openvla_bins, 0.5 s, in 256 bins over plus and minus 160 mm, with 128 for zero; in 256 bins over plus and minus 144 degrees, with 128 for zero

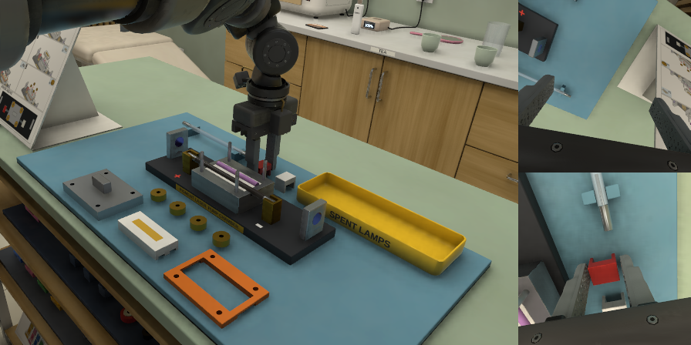R 4 -11 812, -7 88 48, 70 -30 65, 36. L -270 -261 779, -7 88 48, -87 -29 40, 110. Camera 1258, 7 -88 -48

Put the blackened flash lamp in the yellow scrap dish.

125 93 106 128 128 128 84 128 128 128 128 128 128 255
